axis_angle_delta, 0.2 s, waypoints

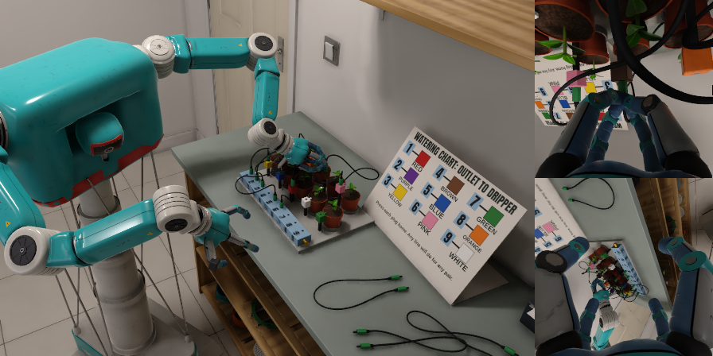R 564 -38 248, 14 63 -76, -99 7 -12, 100, tips 0 -57 124, 57 0 123, 0 57 123, -57 0 123. L 505 450 152, 61 55 -56, -78 31 -55, 0, tips 0 2 122, 7 0 123, 0 -9 123, -9 0 123. Base. Camera 1094 -652 1003, -47 66 -59, 81 58 0

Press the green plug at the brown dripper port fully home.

right position: 0.1 0.1 -0.1; rotation: -0.54 0.84 0.01 0.1; gripper: 10.1; thumb: 0.0 0.0 0.0; index: 0.0 0.0 0.0; middle: 0.0 0.0 0.0; ring: 0.0 0.0 0.0
left position: -0.2 0.0 -1.5; rotation: -0.42 0.90 -0.05 1.2; gripper: 0.1; thumb: 0.0 -1.9 -1.5; index: -2.9 0.0 -2.4; middle: 0.0 3.1 -2.5; ring: 3.1 0.0 -2.5
base: 0.0 0.0 0.0
